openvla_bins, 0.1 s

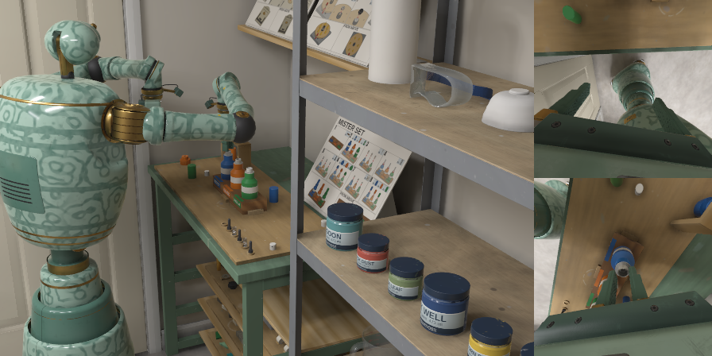R -131 -106 2331, 0 93 36, 48 -32 82, 22. L -362 -141 2230, 0 94 35, 14 34 -93, 110. Base. Camera 873, 0 -94 -35

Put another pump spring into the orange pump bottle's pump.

128 123 125 128 128 128 51 128 128 128 128 128 128 255 128 128 128
